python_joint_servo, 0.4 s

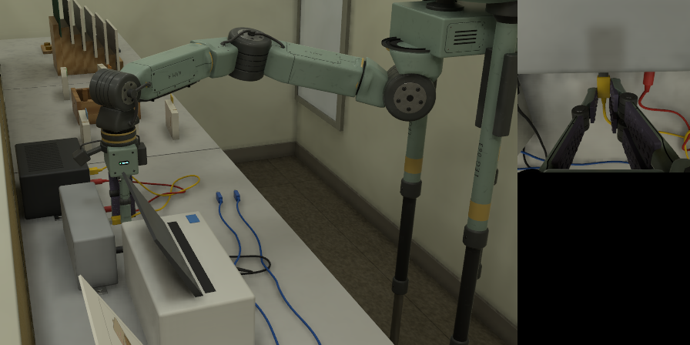R joints 28 103 -98 64 -75 89 37, 866 49 65, 0 0 -100, -2 -100 0, 15. Torso joints 567. Base. Camera 1047 1262 666, -32 -86 -39, -94 35 1
arm.servo_j([0.481, 1.795, -1.709, 1.122, -1.312, 1.552, 0.640])
arm.gripper.move(0.015)
torso.move(0.567)
base.move(0.000, 0.000, 0.000)

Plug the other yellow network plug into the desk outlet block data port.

arm.servo_j([0.434, 1.784, -1.717, 1.030, -1.313, 1.571, 0.597])
arm.gripper.move(0.000)
